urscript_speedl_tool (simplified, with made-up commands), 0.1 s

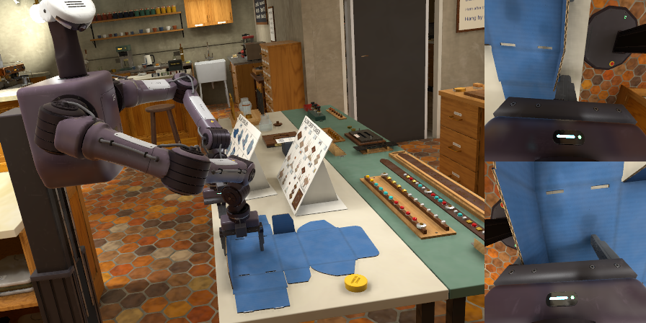R -71 671 1236, 0 98 18, 100 -1 5, 100. L -135 643 1381, 1 99 -14, -100 0 -5, 0. Base. Camera 687, -3 30 95, 99 11 0

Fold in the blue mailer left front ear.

right: speedl(in_tool([0.000, 0.000, 0.000, 0.00, 0.00, 0.00]), a=5)
right: rq_move(22)
left: speedl(in_tool([0.018, -0.101, 0.000, 0.00, 0.00, 0.00]), a=5)
left: rq_move(255)
set_base([0.000, 0.000, 0.00])
